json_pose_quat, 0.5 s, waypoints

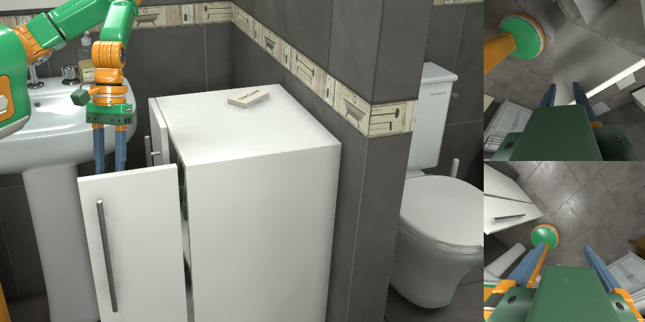R 346 -253 1098, 0 0 -100, 0 -100 0, 80. L 327 98 929, 12 -29 -95, 99 15 7, 34. Camera 997 -604 1456, -42 78 -47, 88 47 0
{"right": {"position": [0.346, -0.253, 1.098], "rotation": [0.000, 1.000, 0.000, -0.001], "gripper": 0.080}, "left": {"position": [0.327, 0.098, 0.929], "rotation": [0.140, 0.647, 0.746, -0.073], "gripper": 0.034}}

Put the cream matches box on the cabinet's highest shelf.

{"right": {"position": [0.346, -0.252, 1.098]}, "left": {"position": [0.303, 0.119, 0.981], "rotation": [0.163, 0.643, 0.746, -0.058], "gripper": 0.075}}
